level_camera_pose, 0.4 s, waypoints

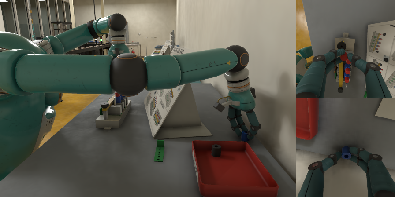R 292 291 645, 26 96 10, -31 -1 95, 19, tips 0 -18 145, 12 18 147, -12 17 147. L -125 182 999, 1 100 0, 100 -1 -9, 6, tips 0 12 145, 12 -10 146, -12 -13 147. Base. Camera 317, 0 27 96, 100 2 0
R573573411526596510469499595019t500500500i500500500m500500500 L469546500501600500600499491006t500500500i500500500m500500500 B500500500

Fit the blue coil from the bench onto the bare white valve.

R573573411526596510469499595001t500510496i500491497m500492497 L469545500500600500600500491000t500489496i500506498m500510496
